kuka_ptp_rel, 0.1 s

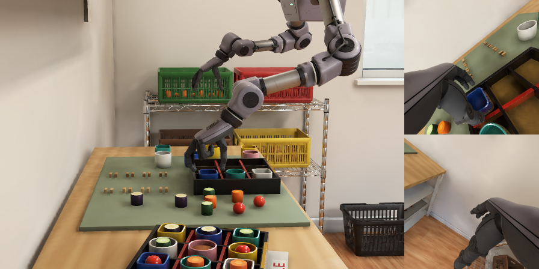R joints -35 45 130 16 -54 34, 340 -380 190, 0 0 -100, 100 0 0, 96, tips 15 -12 123, 26 105 124, 5 106 125, -16 106 122, -40 102 103. L joints -11 45 85 51 -38 -7, 415 550 83, 1 -1 -100, -100 1 -1, 64, tips 15 -7 125, 24 -86 126, 5 -85 126, -12 -41 60, -28 -39 54. Torso joints 732. Base. Camera 535 2062 478, -7 -98 -20, -100 7 0

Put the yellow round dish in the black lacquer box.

R: PTP_REL {A1 -0.08, A2 0.13, A3 0.00, A4 -0.02, A5 0.08, A6 0.13}
L: PTP_REL {A1 -1.74, A2 0.59, A3 3.60, A4 -0.49, A5 -0.64, A6 0.60}
L: GRIP(64.7)
L: SET_thumb({thumb_x -0.1, thumb_y -1.1, thumb_z 0.0})
L: SET_ring({ring_x 0.1, ring_y 0.0, ring_z 1.0})
L: SET_little({little_x 0.1, little_y 0.3, little_z 1.3})
